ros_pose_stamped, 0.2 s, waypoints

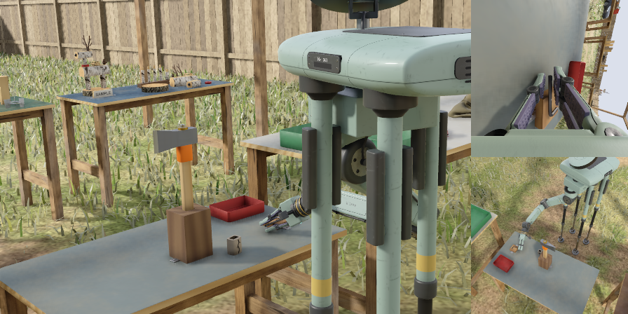R 838 -77 26, 72 44 -53, 49 21 85, 15. Base. Camera -1097 818 784, 90 -37 -24, -39 -92 -4
pose: {position: {x: 0.8377, y: -0.0770, z: 0.0262}, orientation: {x: 0.455, y: 0.747, z: 0.432, w: 0.221}}
gripper: {position: 0.0150}
base: {forward: 0.0000, left: 0.0000, turn_left: 0.000}

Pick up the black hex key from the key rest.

pose: {position: {x: 0.8384, y: -0.0777, z: 0.0251}, orientation: {x: 0.463, y: 0.743, z: 0.423, w: 0.235}}
gripper: {position: 0.0144}
base: {forward: 0.0000, left: -0.0002, turn_left: 0.000}
